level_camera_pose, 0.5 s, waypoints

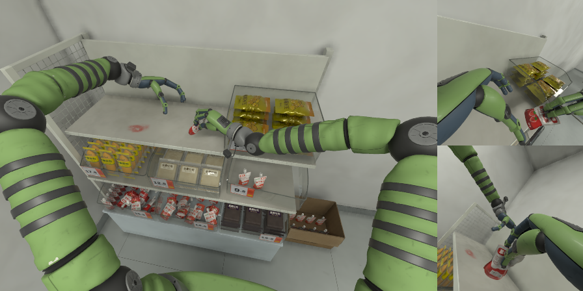R -77 481 591, -63 55 55, -46 -83 30, 7, tips 15 22 147, 23 44 144, 7 46 143. L -181 445 670, 60 71 -38, -53 0 -85, 92, tips 15 13 143, 23 -94 144, 6 -94 144. Camera 1648, 0 71 70, 100 0 0
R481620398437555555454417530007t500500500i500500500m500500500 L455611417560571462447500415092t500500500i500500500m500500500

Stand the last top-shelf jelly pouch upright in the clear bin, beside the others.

R499636376447563557446424535000t500504500i500498499m500499500 L438606415542588478459497409092i500501500
